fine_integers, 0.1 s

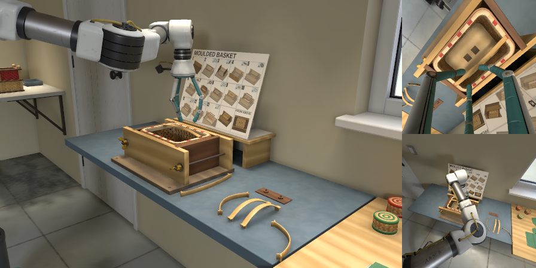R 612 -348 185, 0 -1 -100, 99 14 0, 46, tips 0 -17 200, 31 17 204, -31 19 204. Base. Camera -231 -1215 483, 70 65 -28, 68 -73 0
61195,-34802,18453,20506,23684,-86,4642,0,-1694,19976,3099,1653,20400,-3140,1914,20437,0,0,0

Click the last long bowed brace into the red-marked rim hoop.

59560,-41068,18379,15168,27493,-134,2337,0,-1623,19980,1655,936,19980,-1540,914,20037,17,7,0
